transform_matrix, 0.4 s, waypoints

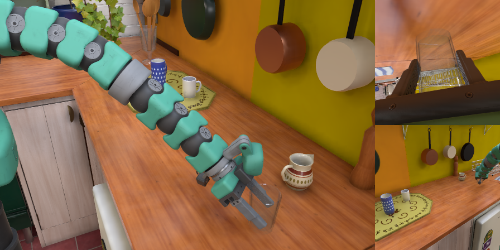R 546 -617 42, 38 -67 -64, 87 49 0, 60. Camera 126 -937 528, 50 73 -48, 83 -56 0
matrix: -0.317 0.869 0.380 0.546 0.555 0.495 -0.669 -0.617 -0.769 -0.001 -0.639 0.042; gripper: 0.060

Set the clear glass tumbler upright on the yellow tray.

matrix: -0.316 0.868 0.383 0.547 0.559 0.496 -0.664 -0.617 -0.766 0.004 -0.642 0.092; gripper: 0.050
